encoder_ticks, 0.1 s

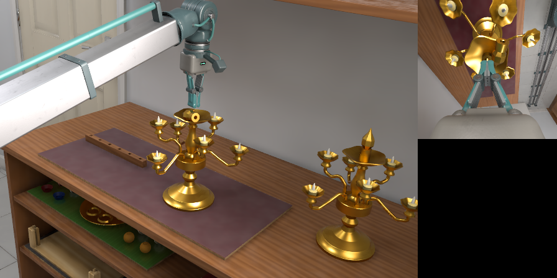R joints 2 105 235 235 0 -105 97, 945 -31 305, 0 0 -100, -99 15 0, 0. Torso joints 615. Base. Camera 54 -784 721, 72 56 -41, 64 -77 7
2070,3248,235,235,2046,849,3150,0,615,0,0,2048

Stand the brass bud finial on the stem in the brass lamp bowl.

2070,3248,235,235,2046,848,3520,0,615,0,0,2048
